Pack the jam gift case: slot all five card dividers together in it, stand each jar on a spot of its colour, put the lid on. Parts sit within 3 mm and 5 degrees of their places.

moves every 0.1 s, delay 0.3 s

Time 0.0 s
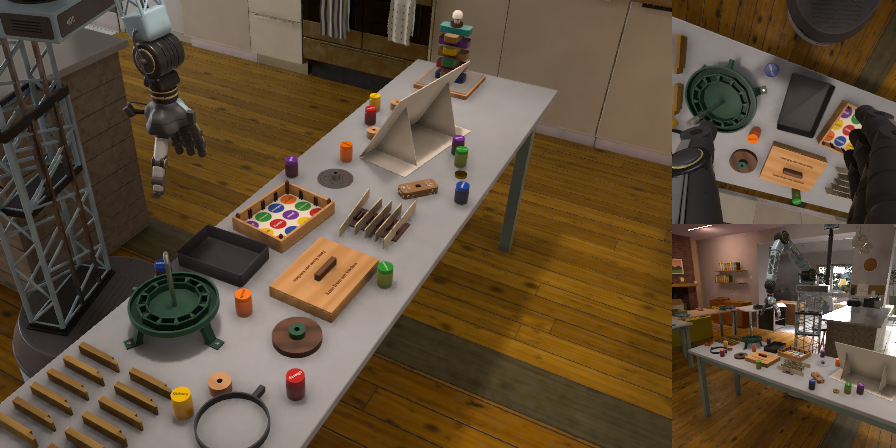C536 R409708601500600500523500597152t500408676i530590678m500590678r470590678e374532627

hold
B504500504
B513500514
B527501528
R504501501 B540502543
B552502554
B559503561
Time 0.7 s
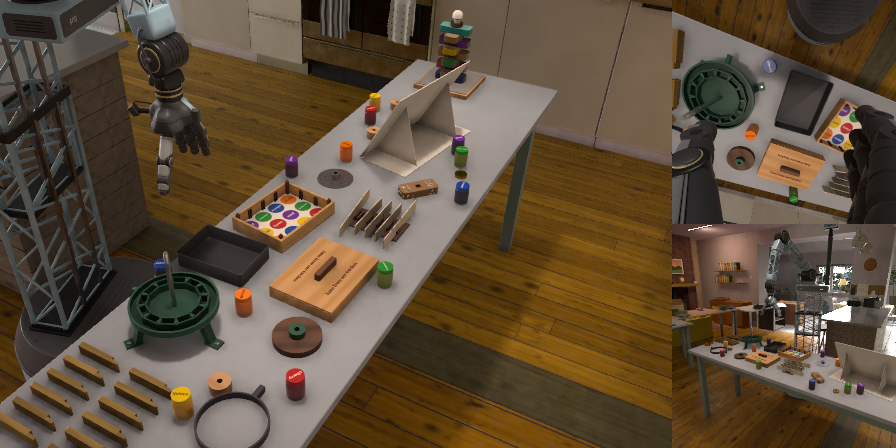C536 R414708603500600500520500598152t500408676i530590678m500590678r470590678e376532627

R500500501 B564504567
B566504570
B565504566
B560503562
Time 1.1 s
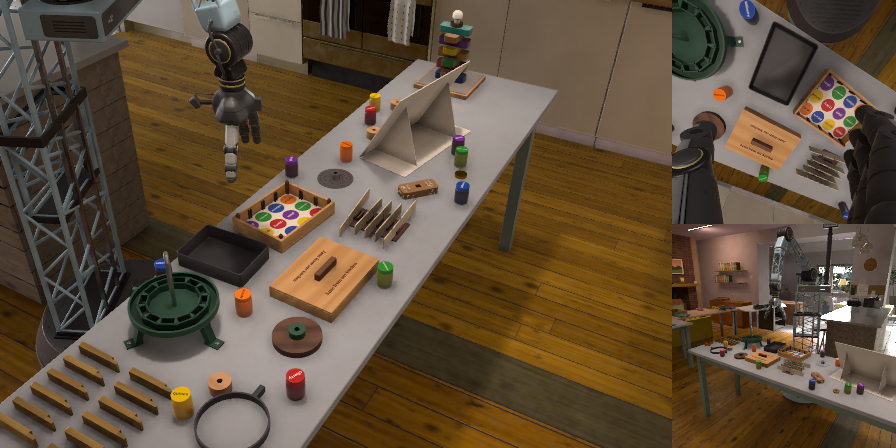C536 R455708624500600500502500600152t500408676i530590678m500590678r470590678e415532641

B552503554
B542502543
B529501530
R498499498 B515501515
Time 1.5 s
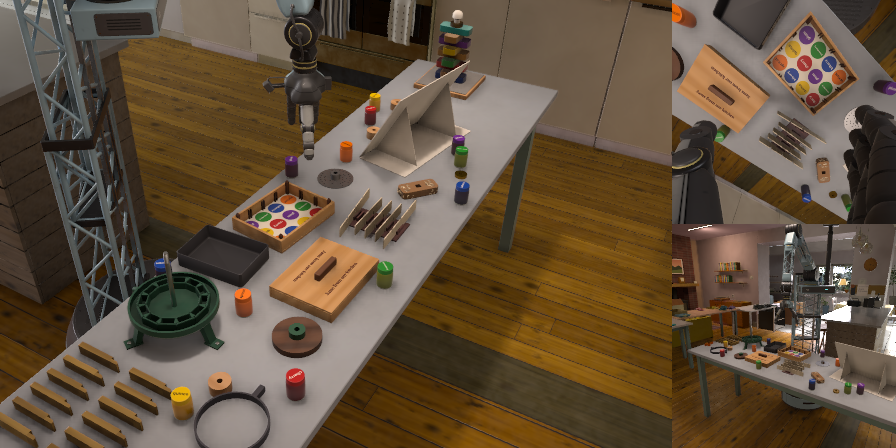C536 R488709647499600500486500599152t500408676i530590678m500590678r470590678e442532656

hold
hold
hold
hold
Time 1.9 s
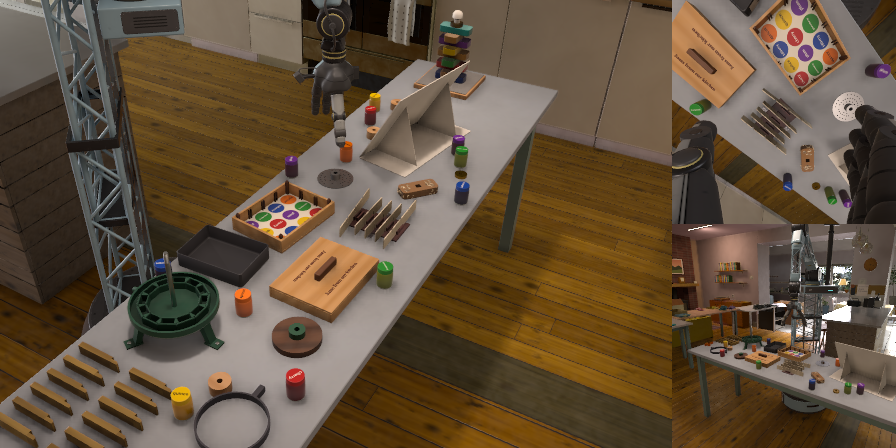C536 R502709659499600499479500598152t500408676i530590678m500590678r470590678e459532667

R501500500
hold
hold
hold
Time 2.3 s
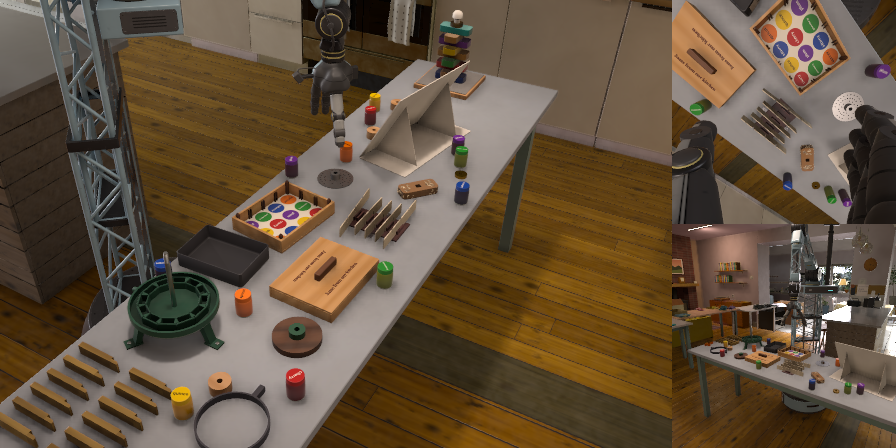C536 R502708659500600500479500598152t500408676i530590678m500590678r470590678e459532667

R505507499
R510514498500499500500t500504500i500496500m500496500r500496500
R516521497500497500500t500507500i500493500m500493500r500493500
R518523497501494500500t500510500i500490500m500490500r500490500
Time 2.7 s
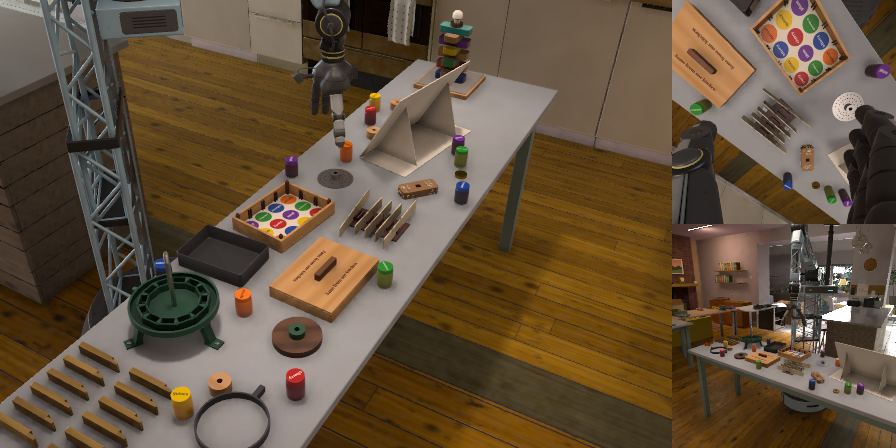C536 R502708659500600500479500598152t500408676i530590678m500590678r470590678e459532667

R519524497501492500500t500510499i500490499m500490499r500490499
R518524496501490500500t500509499i500490499m500490499r500490499
R518525496501489500500t500507500i500490500m500490500r500490500
R519525497501489500500t500507500i500490500m500490500r500490500
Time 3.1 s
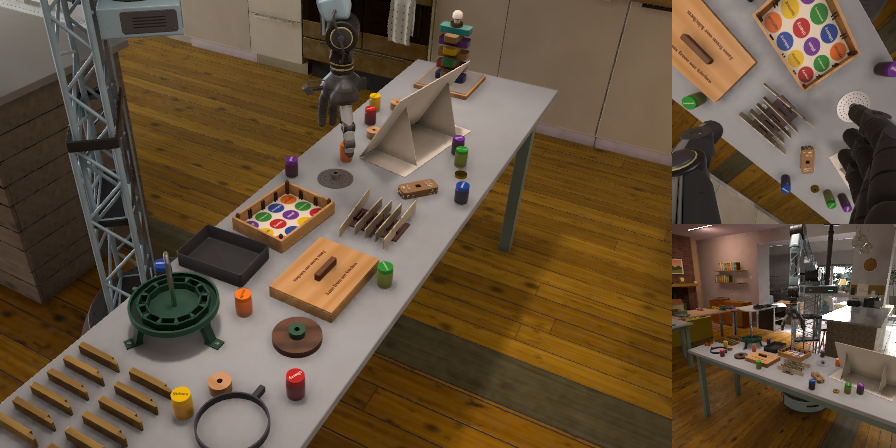C536 R509718658499600501472499596138t500418676i530579678m500579678r470579678e465542663

R519524496501488500500t500507500i500489500m500489500r500489500
R518524496502488500500t500507500i500488500m500488500r500488500
R518524496502489500500t500508499i500488500m500488500r500488500
R518525496501489500500t500508499i500489500m500489500r500489500
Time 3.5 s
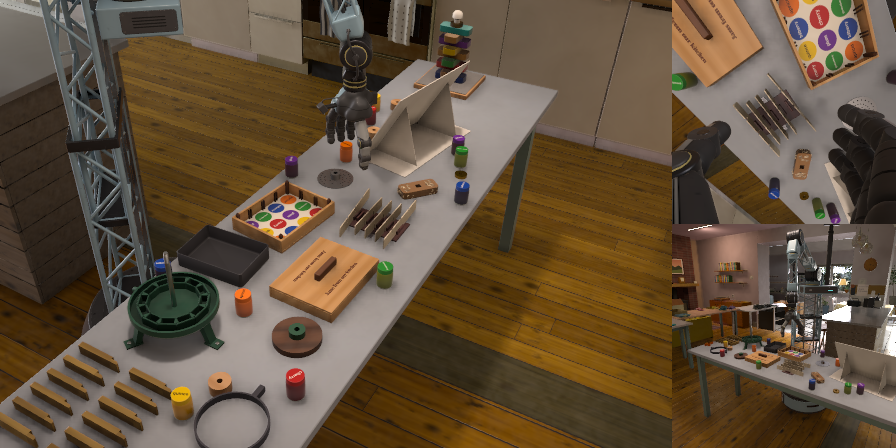C536 R517728656498600502457497590117t500427676i530566678m500566678r470566678e471554658

R519524497501488500500t500509499i500489500m500489500r500489500
R519524497501488500500t500509500i500489500m500489500r500489500
R519524496501489500500t500510500i500488500m500488500r500488500
R518525497501489500500t500511500i500488500m500488500r500488500
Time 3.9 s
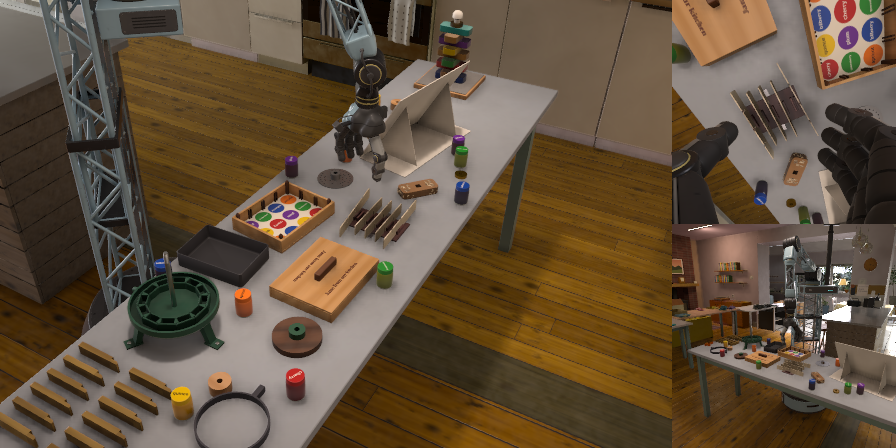C536 R524738655496600504442495581094t500435676i530553678m500553678r470553678e474566652

R518525497501489500500t500511500i500488500m500488500r500488500
R518524497501488500500t500511500i500488500m500488500r500488500e509532498
R518524496501488500500t500511500i500488500m500488500r500488500e508533498
R519525497501489500500t500511500i500488500m500488500r500488500e507535497
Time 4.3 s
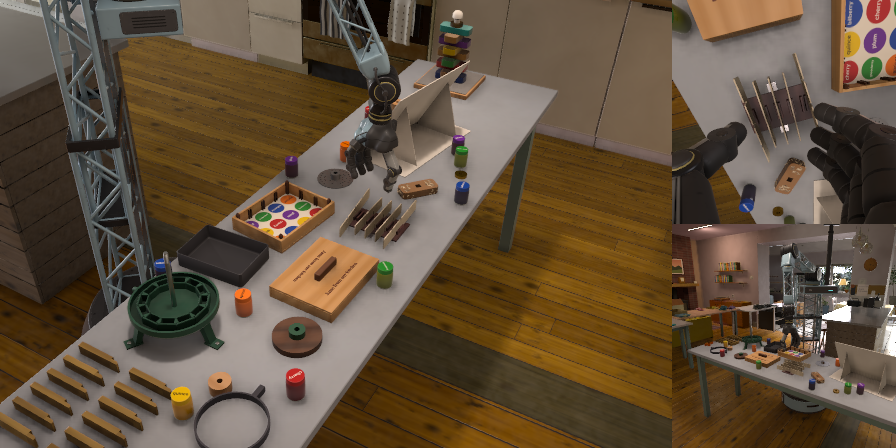C536 R531747654495600505431493572072t500445676i530540678m500540678r470540678e477576649

R519525496500489501500t500512500i500488500m500488500r500488500e505535497
R519524496500489501500t500512500i500489500m500489500r500489500e506537499
R519524497500490500500t500512500i500495500m500495500r500495500e505536500
R518524498501492500500t500512500i500496500m500496500r500496500e505535503
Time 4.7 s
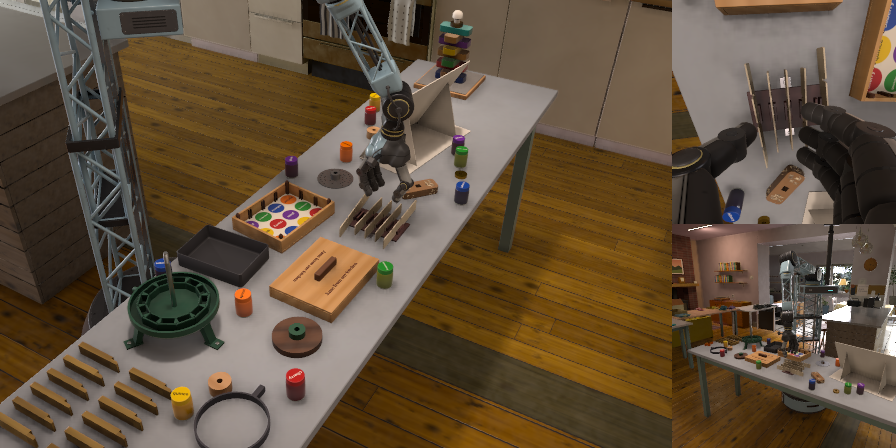C536 R539757652493600506421491560046t500457676i530526678m500526678r470526678e480590647

R516522497500495500500t500512500e503530504
R513518497500497499500t500512500i500498500m500498500r500498500
R508510499t500504499i500496499m500496499r500496499
R503503500t500501500i500499500m500499500r500499500
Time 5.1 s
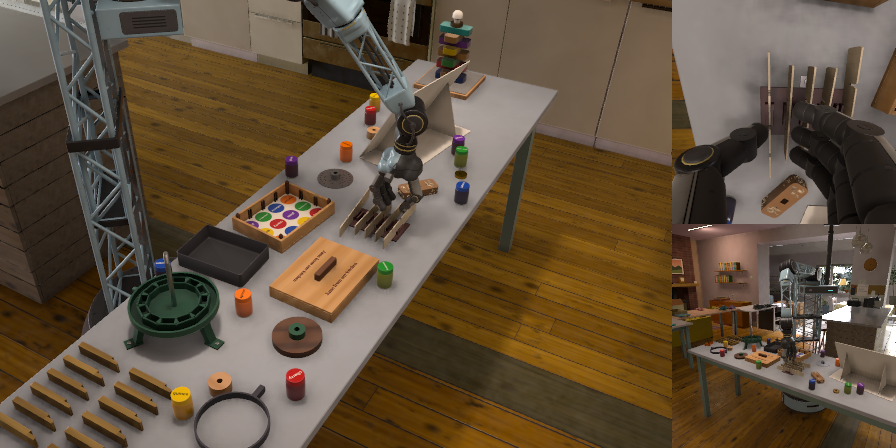C536 R547768651490599505413489548022t500473676i530518678m500518678r470518678e482609648

Rt500502500
Rt500502500i500499500m500499500r500499500
R500501500t500501500i500501500m500501500r500501500
R500507500t500503500
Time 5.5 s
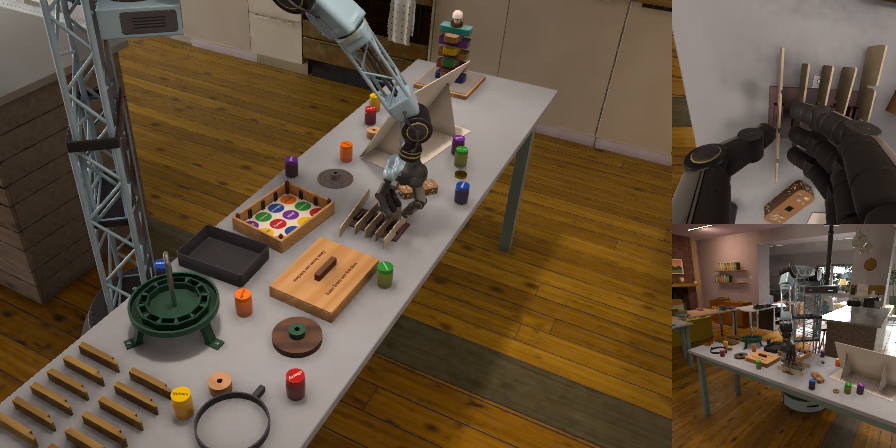C536 R549771650491599505412490547015t500478676i530516678m500516678r470516678e482612648

R500514501t500504499i500499500m500499500r500499500
R500519502t500501500i500501500m500501500r500501500
R501520501t500501500
R501518500i500501500m500501500r500501500
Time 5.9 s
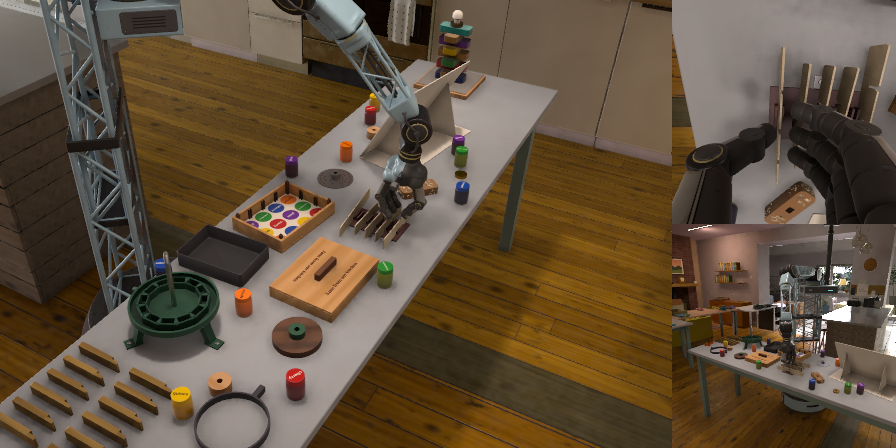C536 R549773650491599505413490547013t500480676i530516678m500516678r470516678e482613648

R502515499499501500500
R502508499
R501503500500500500500
hold
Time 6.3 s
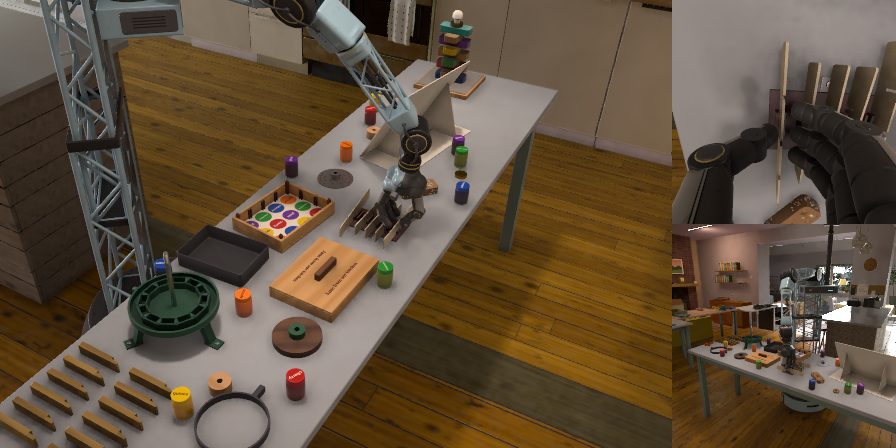C536 R549780651491599505413489547012t500481675i530517678m500517678r470517678e483621649

hold
Ri500499500m500499500r500499500
Rt500504500i500495500m500496500r500496500
hold
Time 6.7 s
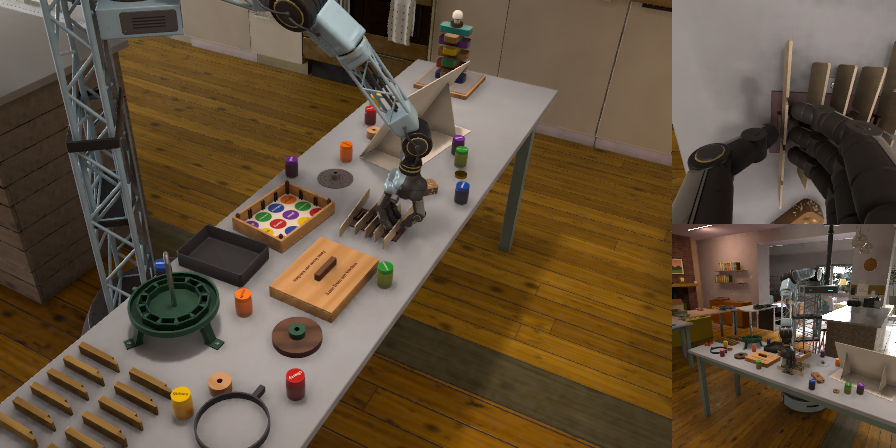C536 R550782650491599505413489548012t500481675i530517678m500517678r470516678e483624650

Ri500495500m500495500r500496500
Rt500504500i500495500m500495500r500496500
Rt500504500i500495500m500495500r500496500
Ri500496500m500495500r500496500
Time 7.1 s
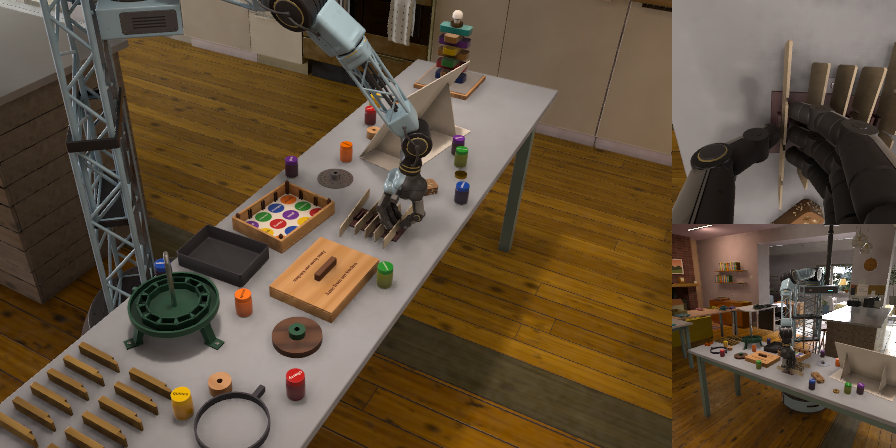C536 R550782650491599505413489548006t500484675i530513678m500513678r470513678e483624650

Rt500502499i500498499m500499499r500499499
Rt500510495i500495497m500496497r500496498
Rt500517492i500491496m500492496r500493497
R500499500t500518491i500490496m500491496r500491496
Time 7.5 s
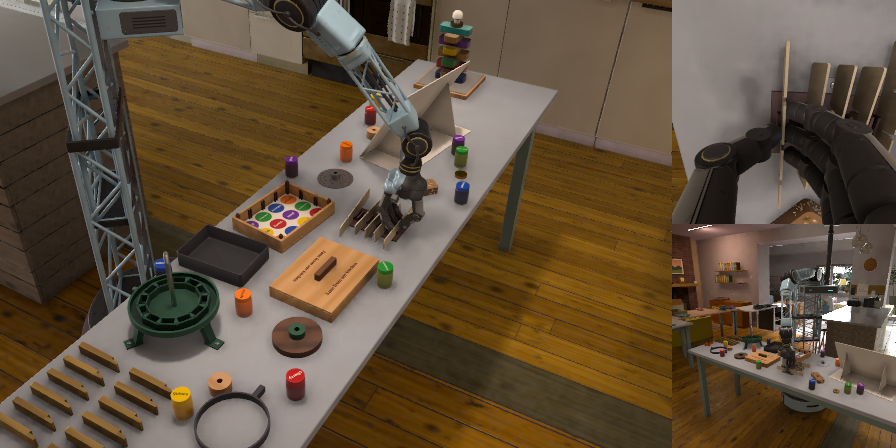C536 R550782650491599505413489548000t500486676i530509679m500509679r470510678e483624650

R500493500i500490496m500490496
R500486500r500490496
R500474500
R498465500r500491496
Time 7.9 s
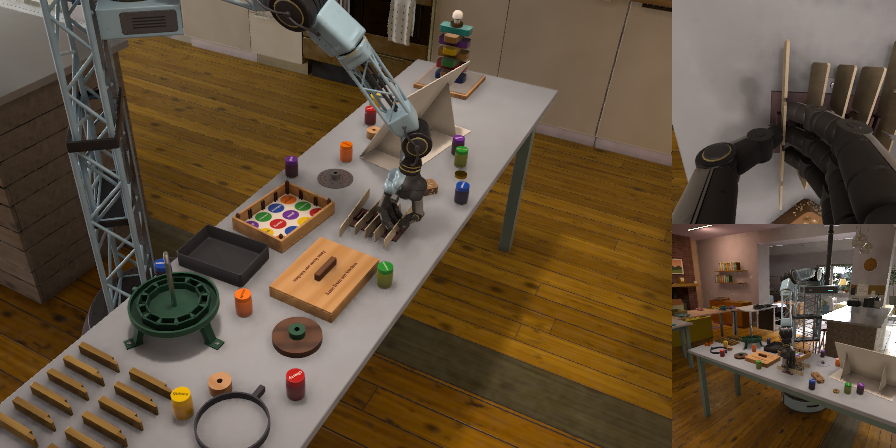C536 R550782651491599505413489548000t500488675i530509678m500509677r470509677e483624650

R489458501500501500500
R475459502501502500500
R460469503502503500500
R449483504502503500500
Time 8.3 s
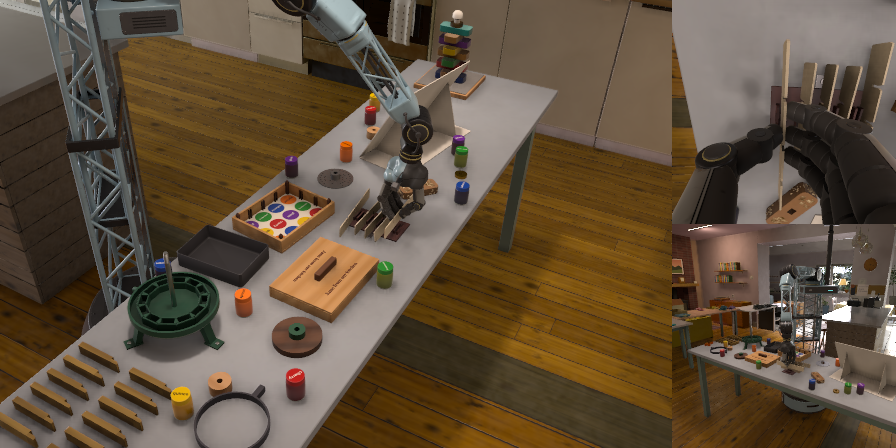C536 R549770650491600505413490548000t500488675i530508678m500509677r470509677e482614648

R442495505502503500500
R442501505502503500500
R441504505502503500500
R442506505501503500500
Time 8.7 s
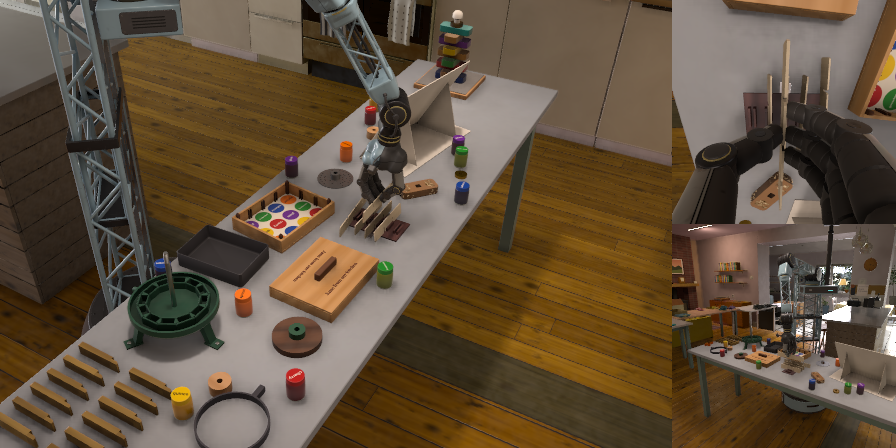C536 R532760652493600507415490551000t500488675i530508678m500509677r470509677e478594644

R442506505501503500500
R442507505502503500500
R442507504502503500500
R442508504501503500500
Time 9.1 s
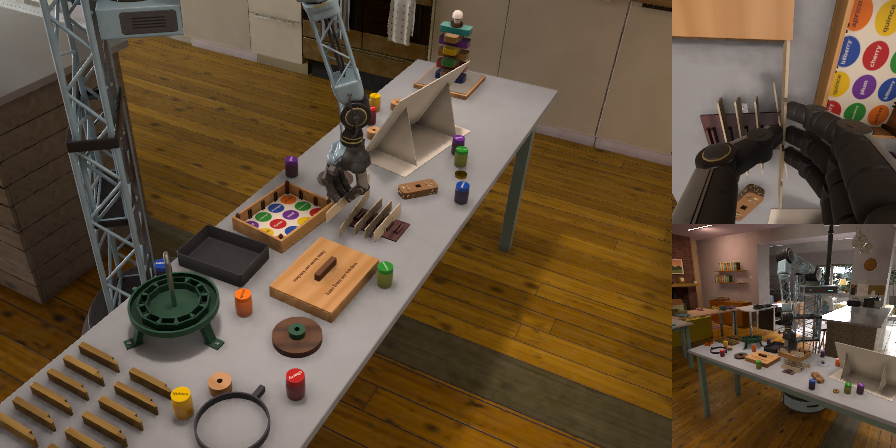C536 R506762654494599509417490555000t500488675i530508678m500509677r470509677e474583640

R446508506501502500500
R450509506501502500500
R461509503
R474508501
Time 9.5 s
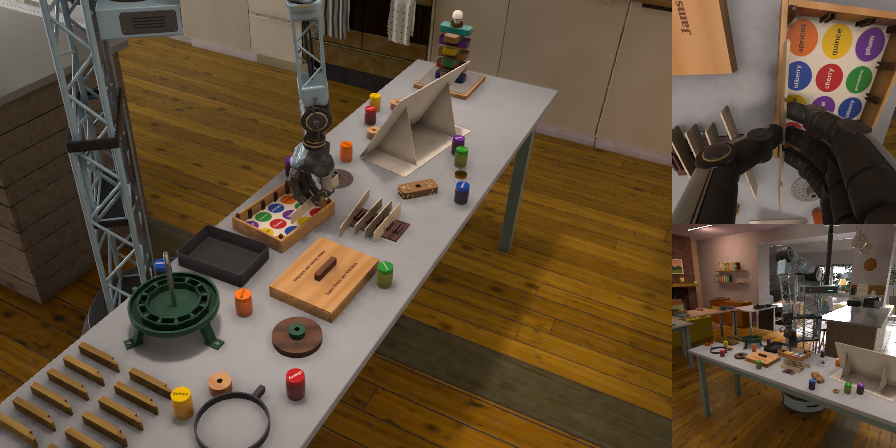C536 R485765655496599511419490558000t500488675i530508678m500509677r470509677e473582640

R489505501500500501500
R496502501
hold
hold
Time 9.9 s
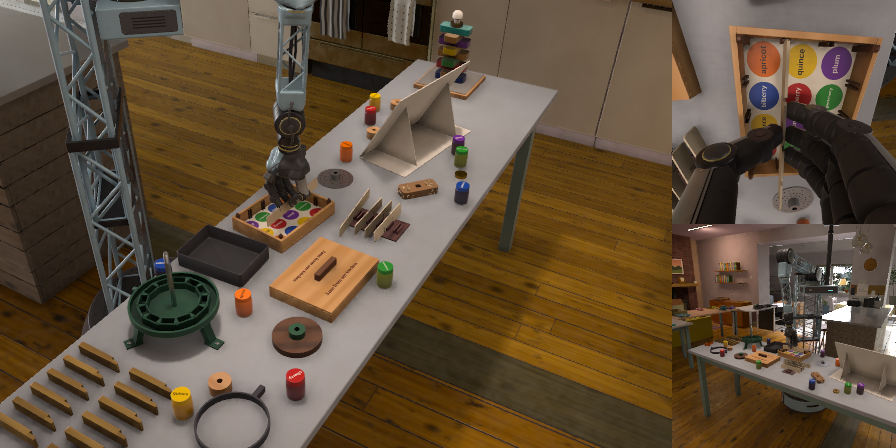C536 R471768656496599512420490559000t500488675i530508678m500509677r470509677e474584641

R500503499
R500507498499501500500
R499510497
R500511498
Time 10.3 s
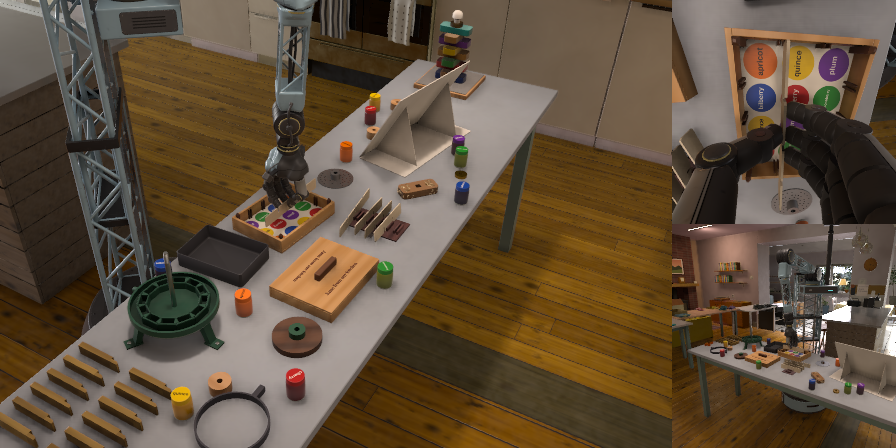C536 R471768656495599512420489559000t500488675i530508678m500509677r470509677e475584641

R499510499
R499508499498500501500
R500507500497500502500
R501507502496500502500
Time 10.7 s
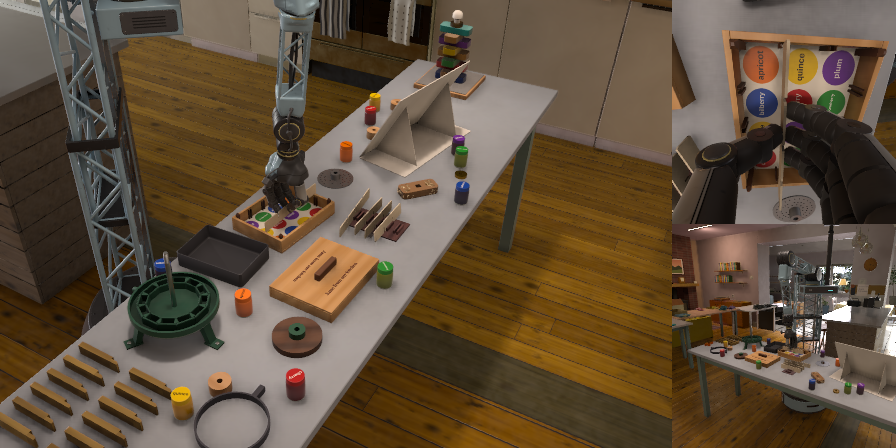C536 R470773655495599511421490560000t500488675i530508678m500509677r470509677e476588642

R501508502497500502500
R501509502497499502500
R501511501
R501511501
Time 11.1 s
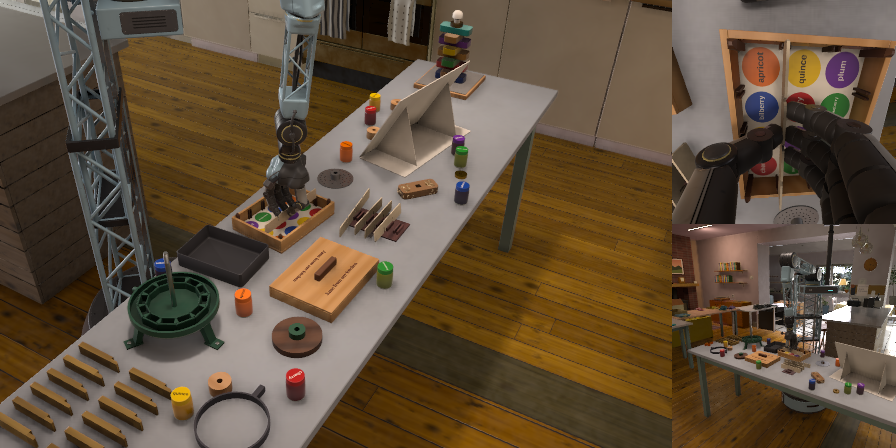C536 R471776656493600507421490560000t500488675i530508678m500509677r470509677e480591647

R500511500
R500510500
hold
hold
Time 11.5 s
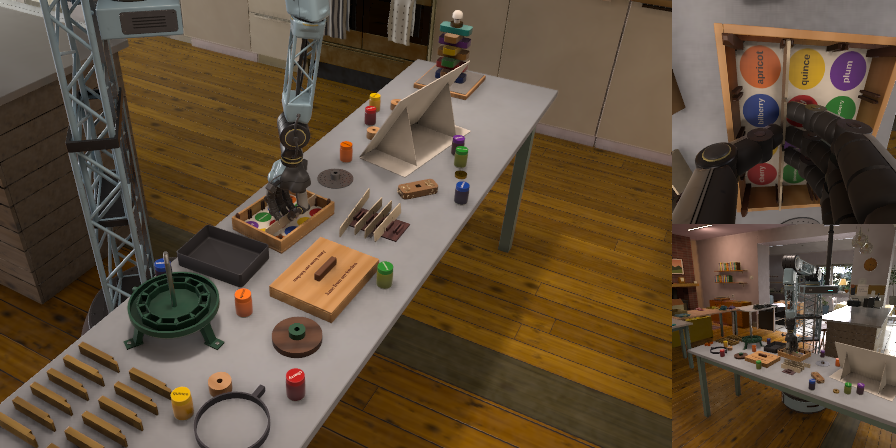C536 R471780656492600505421490560000t500488675i530509678m500509677r470509677e483595652

hold
Rt500513494i500492496m500493497r500493497
R500499500t500504498i500497499m500498499r500498499
Rt500499500i500501500m500501500r500501500
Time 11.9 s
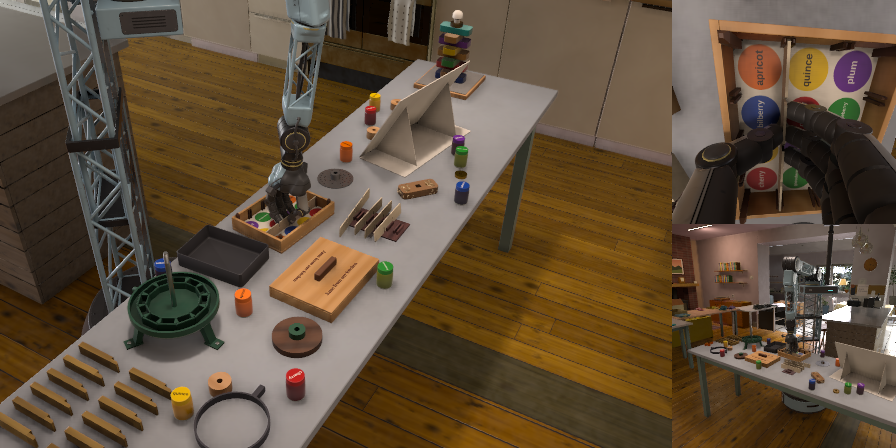C536 R471782656492600505421490560000t500488675i530509678m500509677r470509677e484598653

hold
Rt500499500i500501500m500501500r500501500
R500498500i500501500
R500490500t500497500i500503500m500503500r500503500
R502481501t500496500i500503500m500503500r500503500
R513473503500499500500i500503500m500503500r500503500
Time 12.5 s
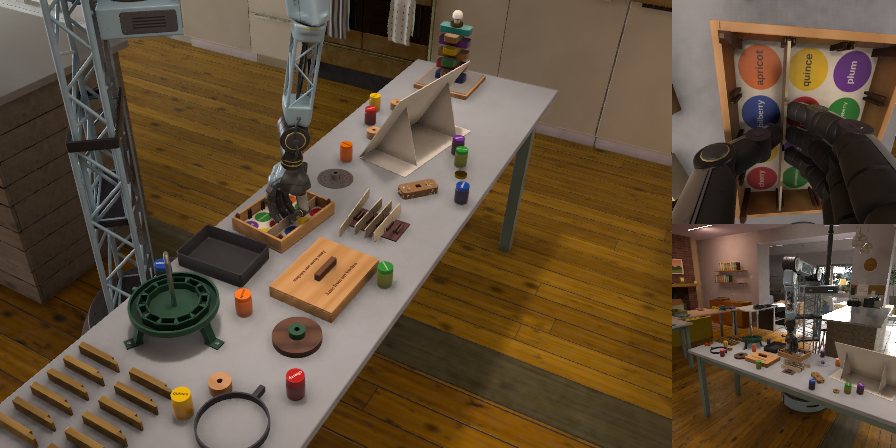C536 R471782656492600505421490560002t500486675i530511678m500511678r470511677e484597653

R526472506500496500500t500498500i500504500m500503500r500503500
R543479508500493499500
R553490510499492499500t500499501
R558498512499491498500m500501501r500501501e506502512
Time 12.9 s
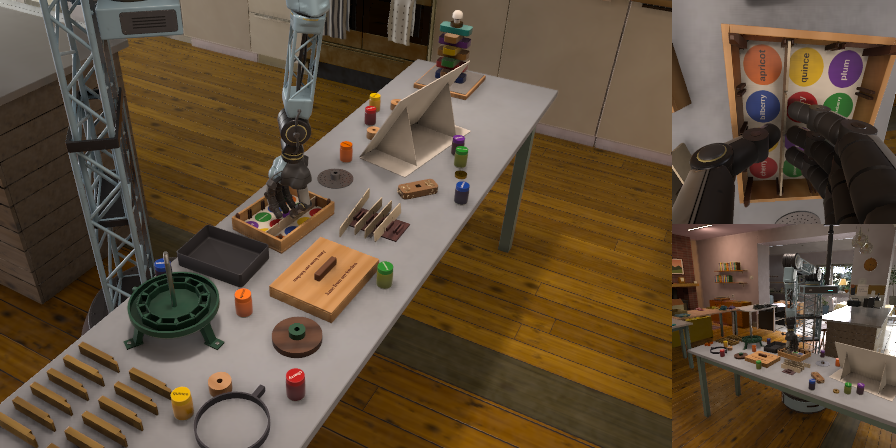C536 R472775656492600505420490560007t500483675i530513678m500514678r470514678e483591653

R559501513499491498500e507507511
R556505512500491498500m500501500e507514508
R551509510500492498500e507516508
R540510508500495498500e505517504
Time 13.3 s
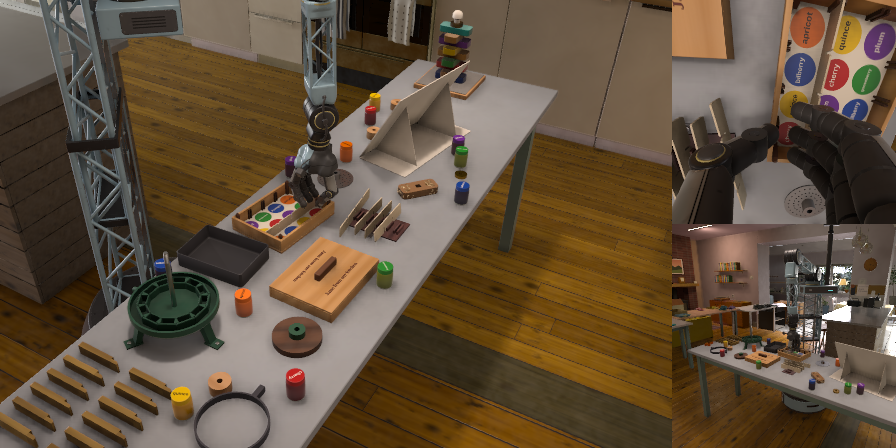C536 R492769660493600503414492551011t500482676i530516678m500516678r470516678e483586656

R528507506500497499500e504513504
R514504502e502507502
R505501501500500499500e501503501
Re500501499
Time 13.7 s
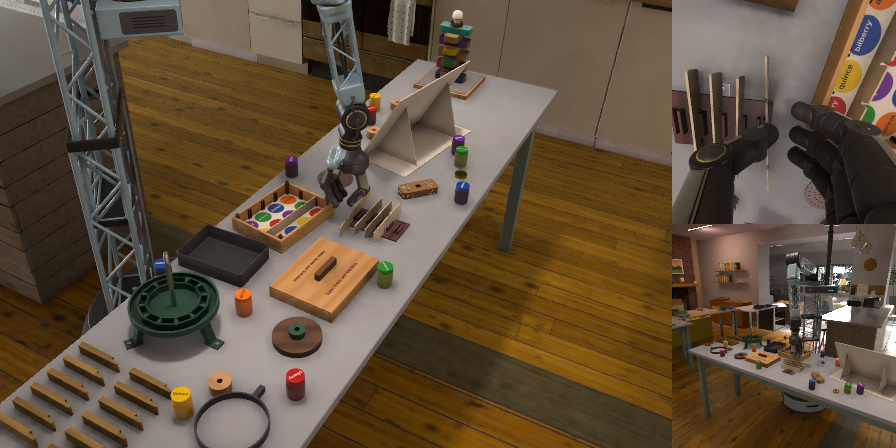C536 R514773665495600502409494541012t500481676i530516678m500516678r470516678e486593659

hold
hold
R499506500
R499511499
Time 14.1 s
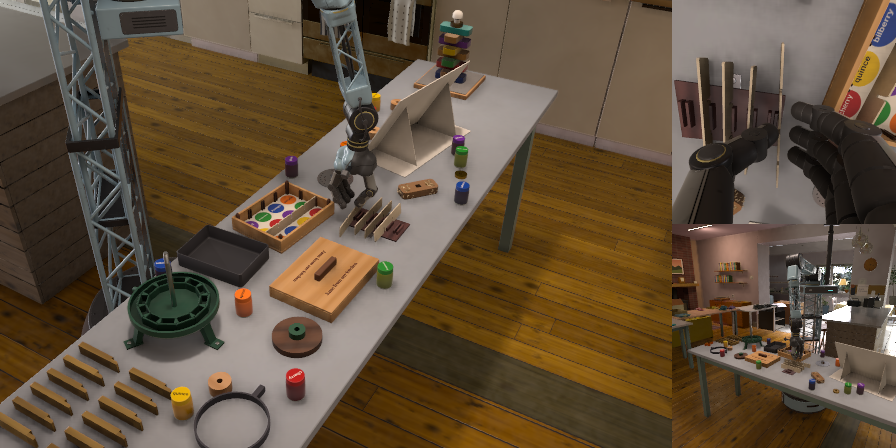C536 R517773666495600502409494541012t500482676i530516678m500516678r470516678e486594659

R499516499500499500500
R500516499
R500515500
R500511500
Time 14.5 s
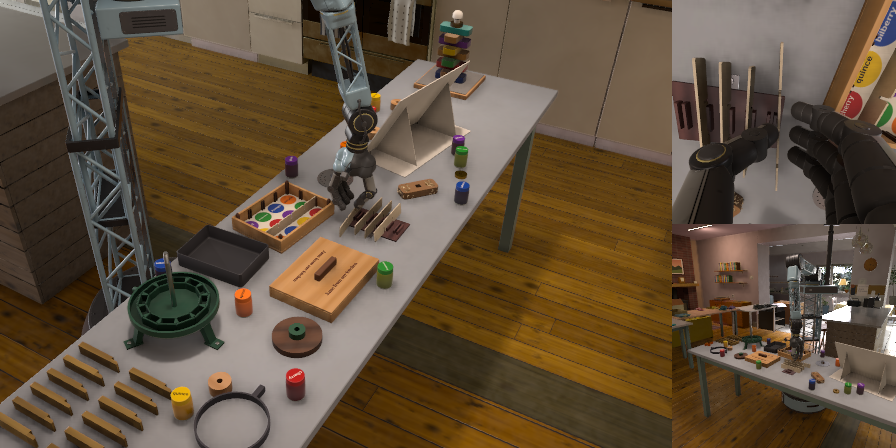C536 R516776666495600502409494541012t500482676i530516678m500516678r470516678e486596659

R500506500
hold
R500500500
hold
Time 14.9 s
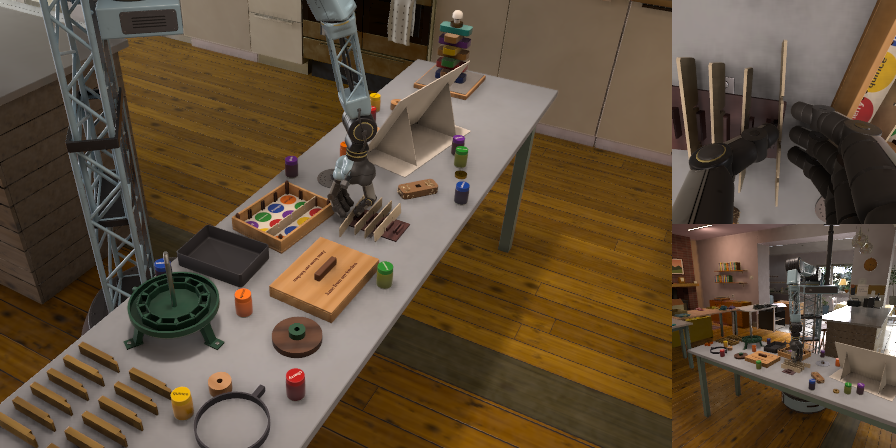C536 R516781665495600502408494540012t500482676i530516678m500516678r470516678e487602659

hold
hold
Rt500504500i500496500m500497500r500496500
Rt500505500i500495500m500495500r500494500
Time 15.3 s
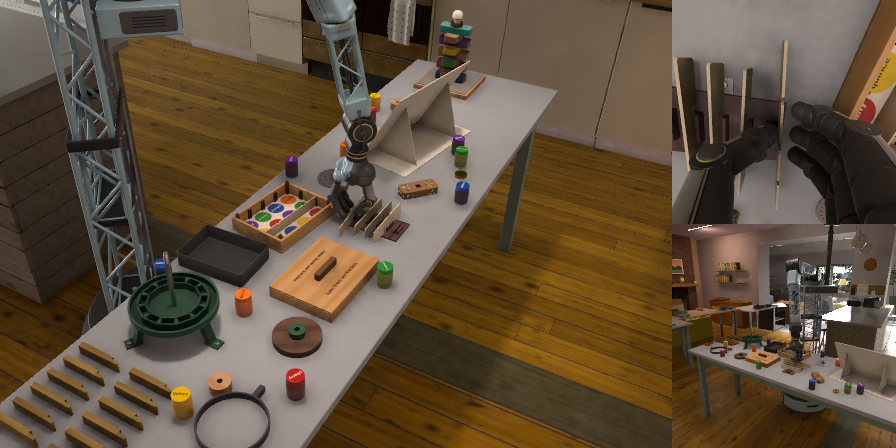C536 R516782665495600502408495540012t500482676i530516678m500516678r470516678e487602659

Rt500506500i500495500r500494500
Rt500506500i500494500m500495500r500494500
Rt500505500i500494500m500495500r500495500
Rt500500499i500499499m500495500r500499499
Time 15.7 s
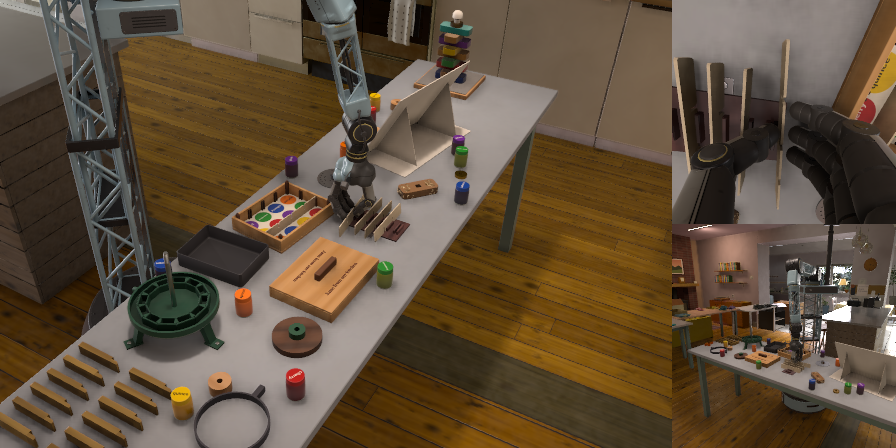C536 R516782665495600502408495540007t500484676i530514678m500514678r470513679e487602659

Rt500505497i500497498m500499499r500497498
Rt500513494i500494497m500496498r500493497
Rt500520490i500491496m500493496r500490496
Rt500521490i500490496m500491496r500489496
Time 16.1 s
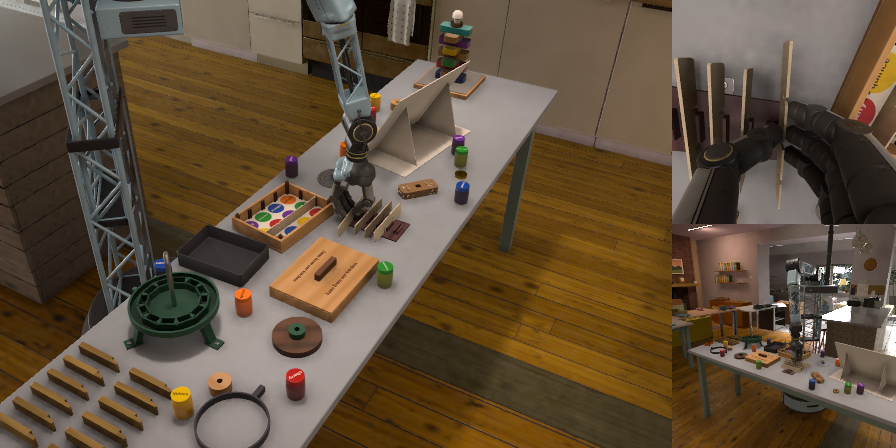C536 R516782665495600502408495540000t500487677i530510679m500510679r470509679e487602659

R500496500
R500490500
R500480500t500519491r500489495
R500469500500501500500
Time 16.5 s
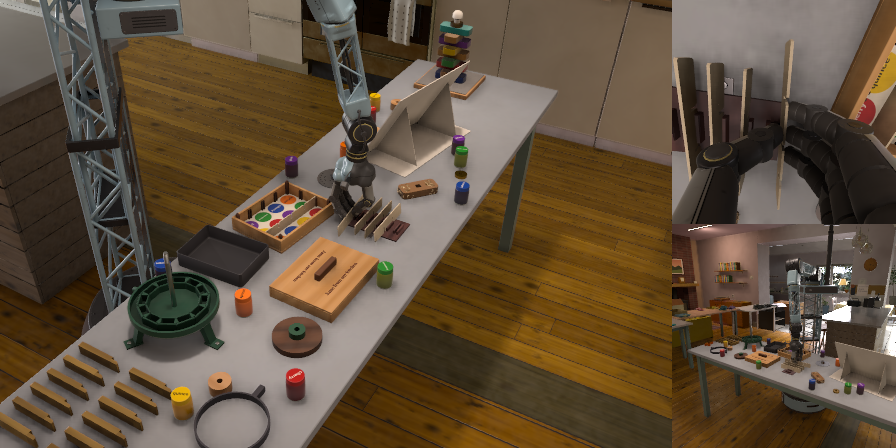C536 R516782665495600502408495540000t500489675i530510678m500509678r470509678e487602659

R493460500501502500500
R480458500501504500500
R464466499502505501500
R452480500503506501500
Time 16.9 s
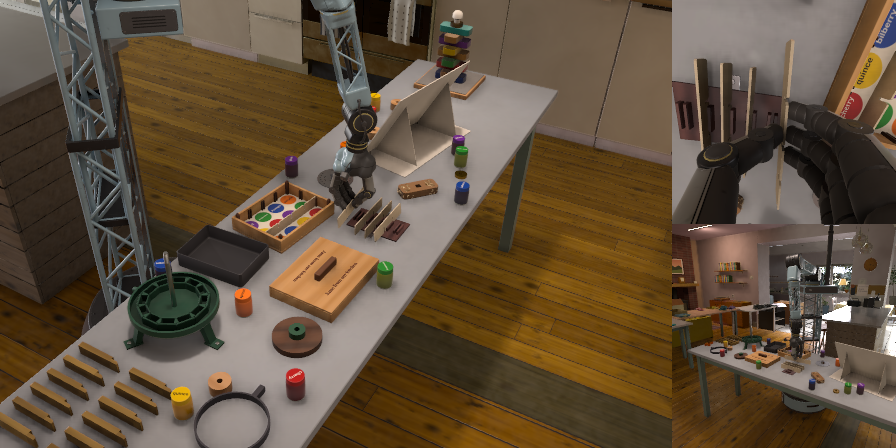C536 R516772665496600502409495541000t500489675i530510678m500509678r470508678e486595659

R443495499503507501500
R441504499503507501500
R441508500503506501500
R441510500503506501500
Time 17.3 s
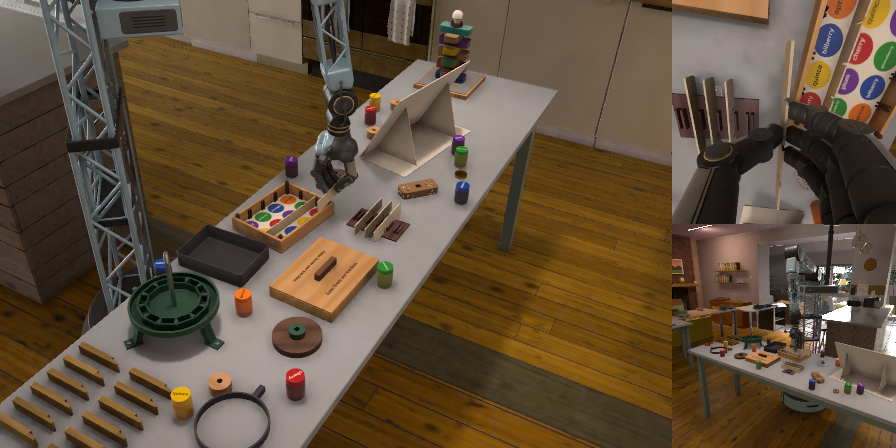C536 R501761665496600505412494547000t500489675i530510678m500509678r470508678e481579656

R442510499502506501500
R445510500502505501500e499513491
R454509500502504501500
R466509499
